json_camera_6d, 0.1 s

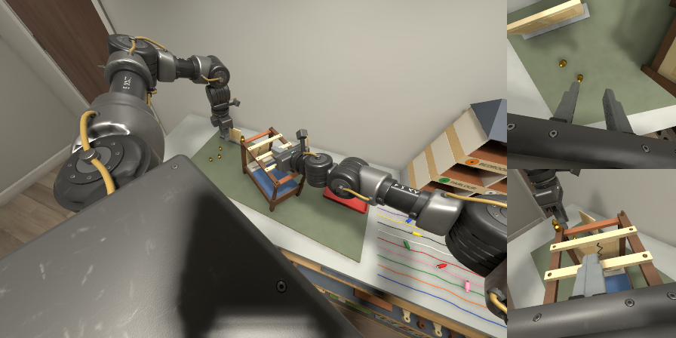R 78 -70 661, -48 -35 81, 85 -42 32, 0. L -132 -153 833, -1 60 80, 52 68 -51, 35. Base. Head 46 53. Camera 1533, 0 -60 -80
{"right": {"position": [0.078, -0.070, 0.661], "rotation": [-0.223, -0.839, -0.497, 0.850, -0.417, 0.321], "gripper": 0.000}, "left": {"position": [-0.132, -0.153, 0.833], "rotation": [0.852, -0.413, 0.322, 0.524, 0.681, -0.512], "gripper": 0.035}, "base": [0.000, 0.000, 0.000], "head": [0.804, 0.926]}

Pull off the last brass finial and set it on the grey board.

{"right": {"position": [0.080, -0.060, 0.675], "rotation": [-0.243, -0.853, -0.461, 0.850, -0.417, 0.323], "gripper": 0.000}, "left": {"position": [-0.107, -0.158, 0.785], "rotation": [0.851, -0.409, 0.328, 0.524, 0.676, -0.518], "gripper": 0.035}, "base": [0.000, 0.000, 0.000], "head": [0.804, 0.926]}
